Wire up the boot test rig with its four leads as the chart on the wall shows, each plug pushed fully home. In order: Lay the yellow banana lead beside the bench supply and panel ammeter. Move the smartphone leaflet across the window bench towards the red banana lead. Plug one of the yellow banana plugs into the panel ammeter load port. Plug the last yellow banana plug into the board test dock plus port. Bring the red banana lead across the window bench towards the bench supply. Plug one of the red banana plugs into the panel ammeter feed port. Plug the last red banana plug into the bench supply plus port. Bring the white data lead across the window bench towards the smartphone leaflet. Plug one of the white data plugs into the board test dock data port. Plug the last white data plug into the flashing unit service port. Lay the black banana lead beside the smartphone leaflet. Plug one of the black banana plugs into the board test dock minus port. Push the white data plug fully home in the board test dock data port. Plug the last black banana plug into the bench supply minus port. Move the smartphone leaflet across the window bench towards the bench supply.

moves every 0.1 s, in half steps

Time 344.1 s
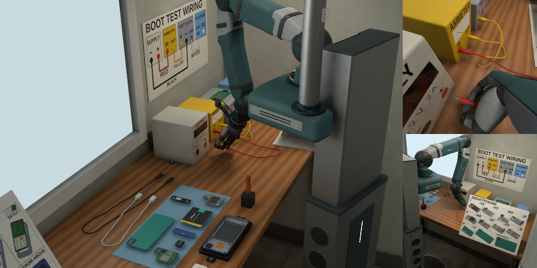C527 R509724666436575482541553575000t519534606i519555608m506545562e522584664

hold
hold
R486502506495500497500
R473504513491502495500
R476502512493500496500t501507497i502491495
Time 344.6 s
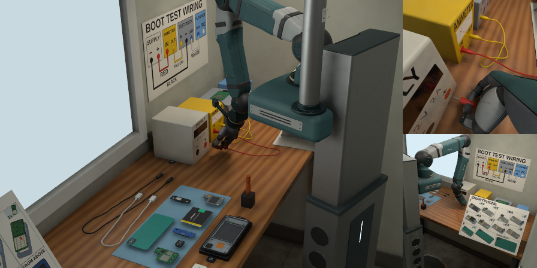C527 R506725667437575480542554573000t519534606i519555608m506545562e521583663

R487500507t501506497
R493500505
R493500505
R493500505
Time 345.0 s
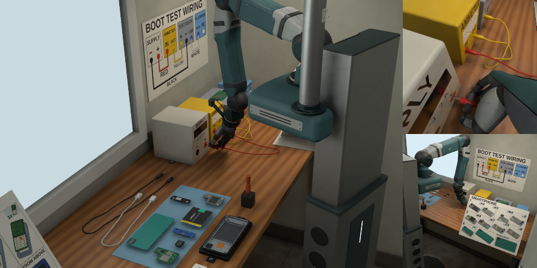C527 R504725668438575479542555572001t519534606i520555608m506545562e521583663

R494500503
R495500502
hold
Rt501507497i501490494
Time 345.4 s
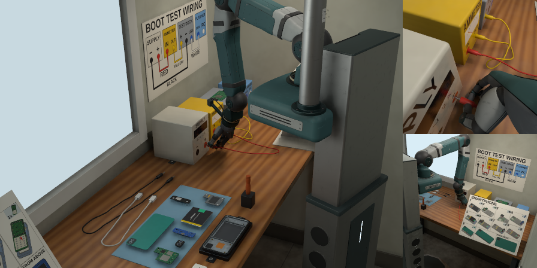C527 R503725669438575479542555572001t519534606i520555608m506545562e521583662

Rt501509496i501489493
Rt501511494i502487491
R495498504500498500500t501513494i502485490
R493498505t502514493i502484489
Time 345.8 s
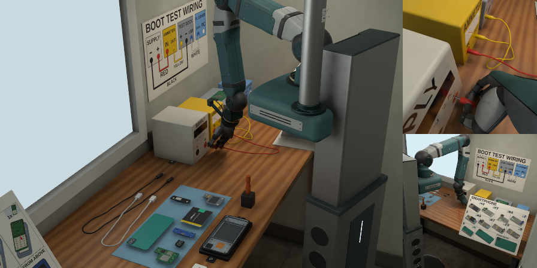C527 R503725669438575478542555572000t519535606i520555608m506545562e521583662

R490498506t502515492
R487500507
R487500507
R487500507500498500500
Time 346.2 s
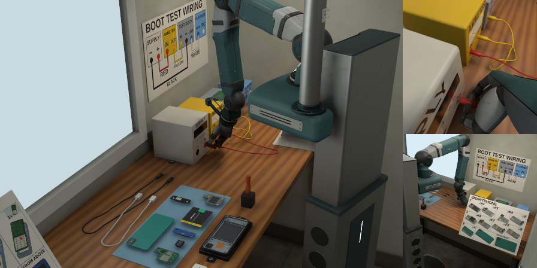C527 R501725670438575478542555572000t518535605i519555607m506545562e520583662

R486500509
R485498510
R489498508
hold
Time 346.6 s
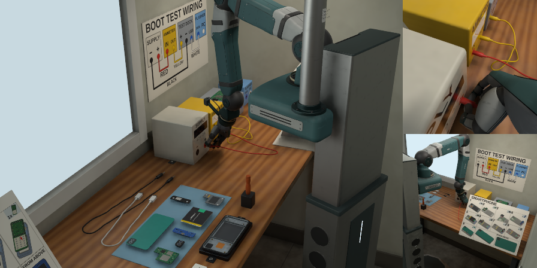C527 R500725670438575478541555572000t518535605i519555607m506545562e520582662

hold
R496500503
R501500498t503511495i503487492
Rt501504499i501495498
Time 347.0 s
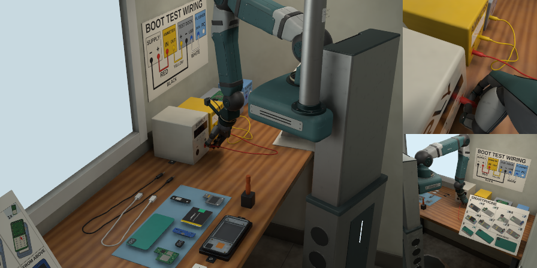C527 R500725670438575478541555573000t519535605i519555608m506545562e520583662

R500500500t499499500i500501500
Rt499497501i500503500
Rt499495500i499504499
Rt499493500i499508499m500499505
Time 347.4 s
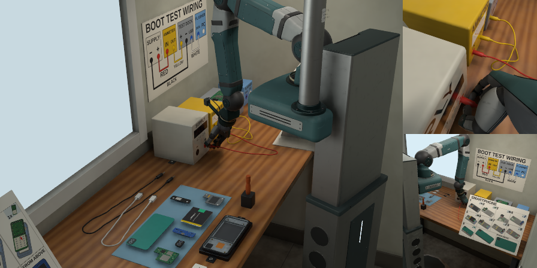C527 R500725670438575478541555573005t518532606i518558608m506545562e520583662

R502500501t500496500i499508499m500499506
Rt500500501i499504500m500500506
R504498502m500500506
R510488503500502500500i500499501m500500506
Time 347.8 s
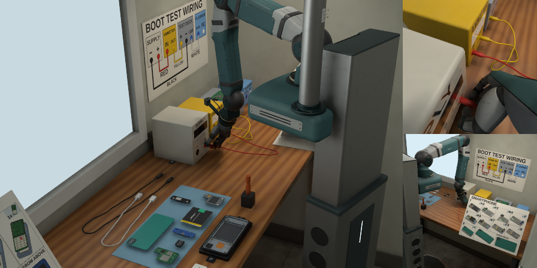C527 R501725670438575478541555573010t517529607i518565607m506544571e520582662

R517474502500504500500
R523462494500504500500
R524458485t500499500i500501500
R522462480500502500500
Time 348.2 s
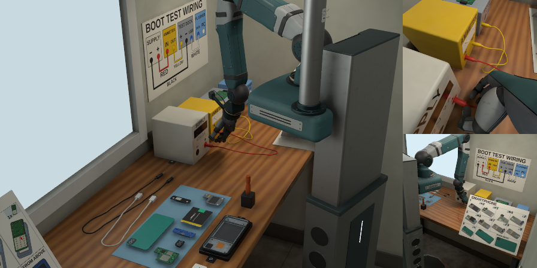C527 R505717669438575479543555572010t517529607i518565608m507544574e523576661

R518468483m500500501
R510480489
hold
R499500497
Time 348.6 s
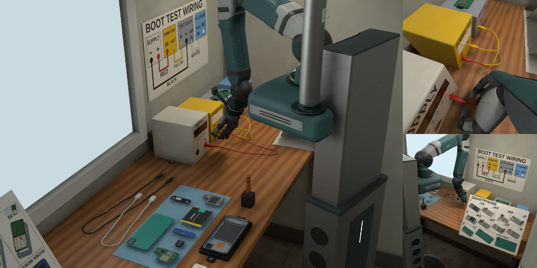C527 R507713667438575480543555572011t517529607i517566608m507544574e525571660

hold
hold
hold
R500484478497488494500t500502499i500498499
R500466453496474486500t501507497i501494497m500500498
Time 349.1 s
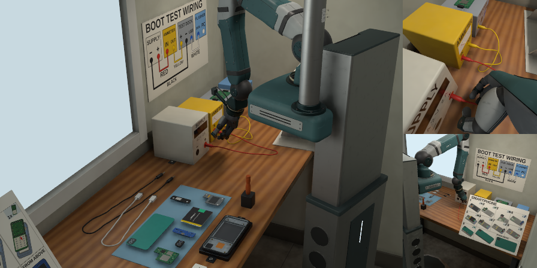C527 R507713665439576477542555572011t517529607i517565608m507544574e525570659

R496454430495458484500t500503499i500497499m500500499
R490454420498448483500t501506498i501494498m500500498
R477464420502442488500t500499502i500501502m500500501
R461476423507440495500t500501500i500498500m499500500
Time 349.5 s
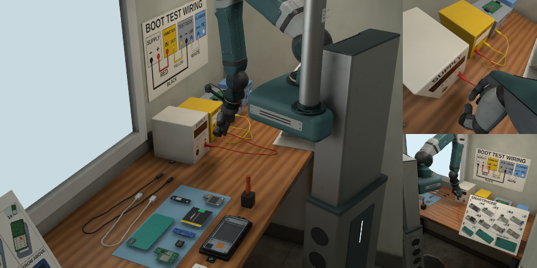C527 R506704650459581459521552583002t518535605i518560606m507544573e523559648

R451488426512440499500t499497501i499502501m500500502
R446494426513440505500i500501501m500500501
R447498425515442506500t500498501
R450498424514442507500
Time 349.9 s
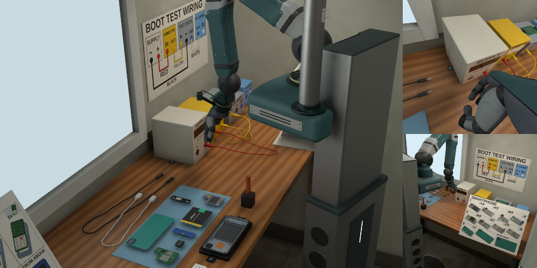C527 R497703636477585453484544588006t517532606i518562608m506544574e516558636

R452498420514442507500
R456498416516442508500
R461498411516440508500
R465498412515442510500
